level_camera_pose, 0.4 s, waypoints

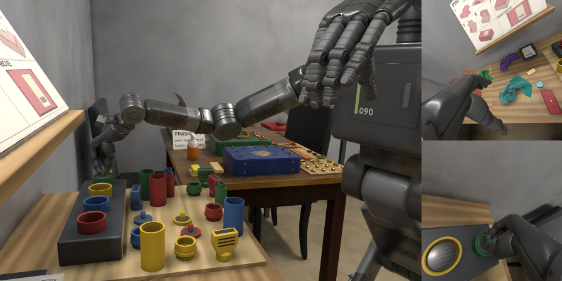R -322 314 941, -1 100 0, -89 -1 45, 3, tips 14 37 124, 24 56 126, 5 54 125, -10 43 56, -22 42 51. L 163 28 399, 0 100 0, 84 0 55, 96, tips 15 12 123, 21 -106 124, 4 -106 125, -13 -107 122, -28 -104 102. Base. Camera 434, 0 22 97, 100 -2 0
R420578485499600500411499545003t500500500i500500500m500500500r500500500l500500500 L541507350500600500584500555096t500500500i500500500m500500500r500500500l500500500 B500500500

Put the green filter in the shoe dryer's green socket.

R420582485500600500410500544000t501518493i497489496m500490495r499499501l501499501 B499500500
